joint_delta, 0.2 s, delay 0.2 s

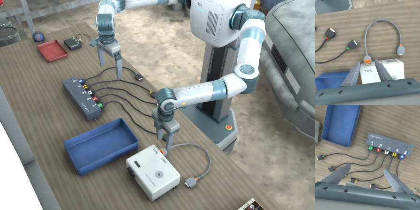R joints 93 18 -80 72 -91 101 -127, 716 -98 1035, 0 0 -100, 0 -100 0, 128. L joints 87 35 -89 63 88 -88 21, 754 331 908, -1 0 -100, 11 99 0, 56. Torso joints 690. Camera 1335 886 1921, -50 -51 -70, -74 68 2

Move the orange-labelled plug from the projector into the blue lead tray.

R500500500499500500500500 L491492500489491514497500
